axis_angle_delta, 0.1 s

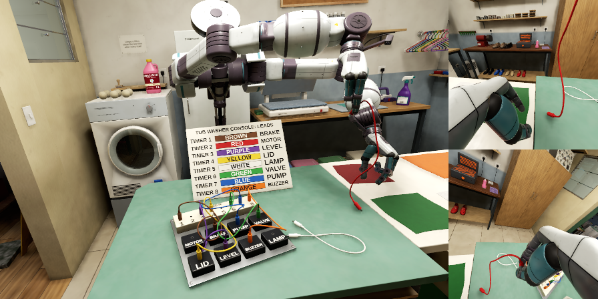R 740 348 369, 2 3 -100, 81 -59 0, 0, tips 24 45 153, 27 71 155, 8 56 78. L 696 483 87, 22 -44 -87, -91 -41 -2, 18, tips 21 -31 153, 22 -85 155, 9 -54 93. Base. Camera 1442 -127 536, -93 8 -35, 11 99 -7

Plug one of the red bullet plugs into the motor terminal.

right position: 0.0 0.0 0.0; thumb: 0.4 2.0 -0.7; index: 0.2 -2.2 -0.9; middle: 0.0 0.0 0.0
left gripper: 1.8; thumb: 0.0 0.0 0.0; index: 0.0 0.0 -0.1; middle: 0.0 0.0 -0.1
base: 0.0 0.0 0.0
